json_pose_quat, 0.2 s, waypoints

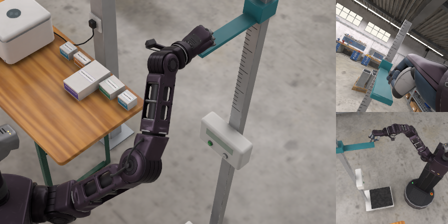R 416 -549 1696, 62 -34 -71, 42 -62 66, 0, tips 18 37 67, 14 40 105, 5 37 63, -8 34 56, -18 32 50. Camera -726 -427 2769, 63 -2 -77, 1 -100 4
{"arm": {"position": [0.416, -0.549, 1.696], "rotation": [0.290, 0.864, 0.326, 0.250], "gripper": 0.000, "thumb": [0.018, 0.037, 0.067], "index": [0.014, 0.040, 0.105], "middle": [0.005, 0.037, 0.063], "ring": [-0.008, 0.034, 0.056], "little": [-0.018, 0.032, 0.050]}}

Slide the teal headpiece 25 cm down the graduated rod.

{"arm": {"position": [0.416, -0.549, 1.691], "rotation": [0.287, 0.864, 0.326, 0.254], "index": [0.013, 0.041, 0.105], "ring": [-0.008, 0.033, 0.057]}}
